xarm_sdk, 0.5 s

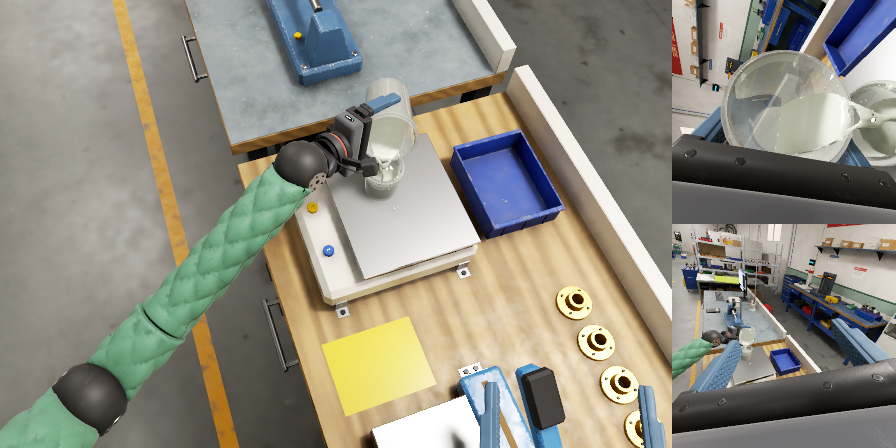R 670 -290 613, 95 30 -7, 31 -87 38, 110. L 1138 45 242, 89 -38 -26, -29 -4 -96, 96. Camera 490 -154 1128, 42 19 -89, 44 -90 1
right.set_servo_cartesian([669.7, -289.7, 613.3, 100.6, -67.4, 97.9])
right.set_gripper_position(850)
left.set_servo_cartesian([1138.2, 44.5, 241.6, -105.1, -8.2, -110.9])
left.set_gripper_position(739)

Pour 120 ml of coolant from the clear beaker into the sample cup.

right.set_servo_cartesian([669.6, -289.8, 613.3, 100.5, -67.3, 98.0])
left.set_servo_cartesian([1138.7, 44.3, 243.7, -109.7, -12.6, -110.1])
left.set_gripper_position(664)
